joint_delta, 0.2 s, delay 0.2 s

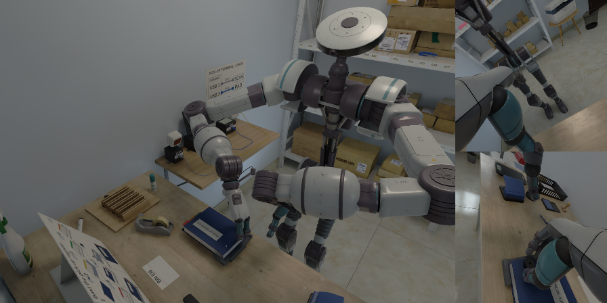R joints 70 49 -79 117 59 -54 16, 566 -50 85, -1 -1 -100, 58 81 -1, 29, tips 22 35 153, 34 84 155, 9 83 155. L joints 97 36 -101 106 -59 91 69, 476 86 158, -1 0 -100, 100 3 -1, 119, tips 21 38 137, 30 -152 137, 6 -153 139. Torso joints 558. Base. Camera 1176 430 916, -63 -57 -52, -67 74 1

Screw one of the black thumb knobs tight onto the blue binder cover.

R557475462401819497012503t500497500i500499500m500500500 L501501501500500500500500t500500499i500499500m500499500 B500500500
